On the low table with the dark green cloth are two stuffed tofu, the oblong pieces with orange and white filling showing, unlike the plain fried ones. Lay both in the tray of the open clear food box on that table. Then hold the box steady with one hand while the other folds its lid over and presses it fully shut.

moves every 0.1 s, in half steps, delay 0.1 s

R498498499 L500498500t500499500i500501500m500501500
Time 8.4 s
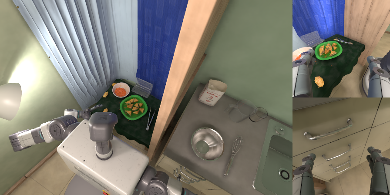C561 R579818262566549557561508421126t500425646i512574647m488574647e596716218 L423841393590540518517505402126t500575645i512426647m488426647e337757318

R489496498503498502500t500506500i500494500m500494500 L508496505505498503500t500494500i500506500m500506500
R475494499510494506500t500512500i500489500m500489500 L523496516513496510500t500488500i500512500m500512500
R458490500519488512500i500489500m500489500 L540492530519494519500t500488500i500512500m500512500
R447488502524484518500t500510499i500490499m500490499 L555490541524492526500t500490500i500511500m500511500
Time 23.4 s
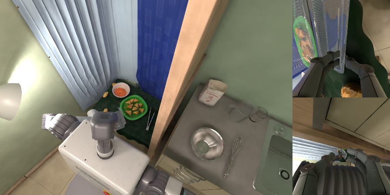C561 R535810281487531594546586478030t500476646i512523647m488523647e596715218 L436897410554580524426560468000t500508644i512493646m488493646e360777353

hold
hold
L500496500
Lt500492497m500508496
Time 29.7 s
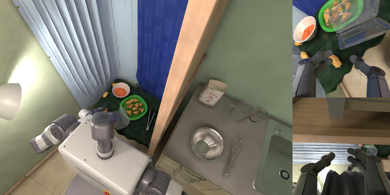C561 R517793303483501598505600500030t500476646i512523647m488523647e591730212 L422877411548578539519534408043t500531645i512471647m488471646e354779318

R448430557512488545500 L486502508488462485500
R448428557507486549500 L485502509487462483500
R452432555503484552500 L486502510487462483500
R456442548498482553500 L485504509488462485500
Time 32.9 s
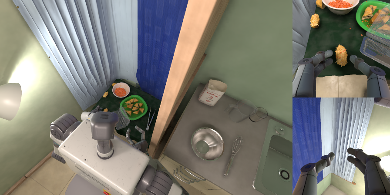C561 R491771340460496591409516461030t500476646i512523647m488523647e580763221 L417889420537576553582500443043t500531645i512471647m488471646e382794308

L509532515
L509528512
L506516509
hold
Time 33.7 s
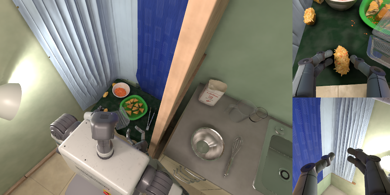C561 R491771339460496591409516461030t500476646i512523647m488523647e580763221 L419896424536576553582500443043t500531645i512471647m488471646e387796315

hold
hold
hold
hold
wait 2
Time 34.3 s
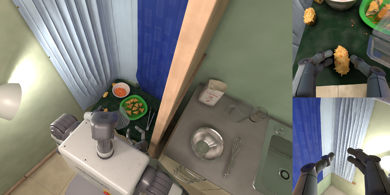C561 R491771339460496591409516461030t500476646i512523647m488523647e580763221 L419896424536576553582500443043t500531645i512471647m488471646e387796315

Lt500497500i500503500m500503500
Lt500491500i500509500m500509500
Lt500498500i500501500m500501500
Lt500495499i500504499m500504499
Lt500497500i500504500m500503500
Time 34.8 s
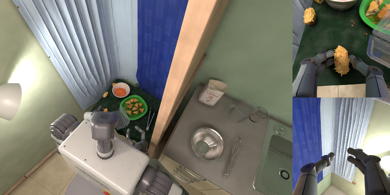C561 R491771339460496591409516461030t500476646i512523647m488523647e580763221 L419896424536576553582500443033t500525645i512476647m488476647e387796315

Lt500495500m500504500
Lm500504500
Lt500496500i500504500m500505500
Lt500497499i500503499m500503499
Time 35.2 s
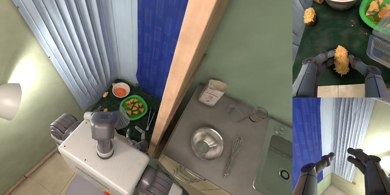C561 R491771339460496591409516461030t500476646i512523647m488523647e580763221 L419896424536576553582500443028t500523646i512479647m488478647e387796315

Lt500493498i500506499m500505499
Lt500490497i500508498m500508498
Lm500507498
Lt500491497i500507498m500507498
Le482496506
Le467492512
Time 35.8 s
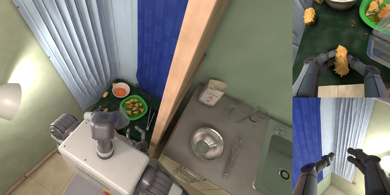C561 R491771339460496591409516461030t500476646i512523647m488523647e580763221 L419896424536576553582500443022t500519645i512481646m488480646e387796315

Le461488518
L499494497e464488516
R492494509497500508500 L496476495e469488497
R485486524493498519500 L496456491i500506498e474488477
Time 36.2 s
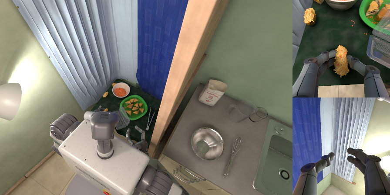C561 R491771339460496591409516461030t500476646i512523647m488523647e580763221 L419896424536577553582500443021t500519645i512482646m488480646e380794318

R477458540492494528500 L498436487
R472430549496494533500e454564533 L503430483
R477408549502496534500e445570536 L526442469497500501500
R486402545510500530500 L554462456493500503500
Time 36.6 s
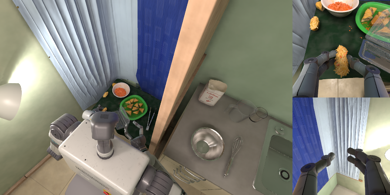C561 R487764347458492591409498458030t500476646i512523647m488523647e574772225 L419885421536577553582500443020t500519644i512482646m488480646e375791311

R493402550510508530500 L578478443492502505500
R491410556509512531500 L587488439491502506500e555508457
R482430567497512536500e432564599 L592496435491502506500e559506461
R473452577483510539500 L591498437491502506500
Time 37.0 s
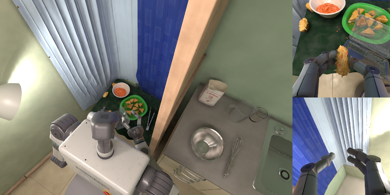C561 R484745358464479591410481460030t500476646i512523647m488523647e560786235 L433880411534580549582500443020t500518644i512482646m488481646e384793301

R465480575469504539500 L586498441491502506500
R464500562461498540500 L579496448492502505500
R464512551458492537500 L561496458495502504500
R464518539459488536500 L540496470
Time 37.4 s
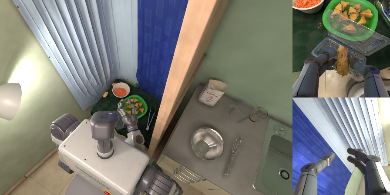C561 R478739373473487595419450470030t500476646i512523647m488523647e548795257 L451880399531585543581500442020t500518644i512482646m488481646e397793293

R465520530458484537500 L519496484
R464524520459484536500 L506498494
R464524513459482536500 Lt500494498
R465524507462482535500
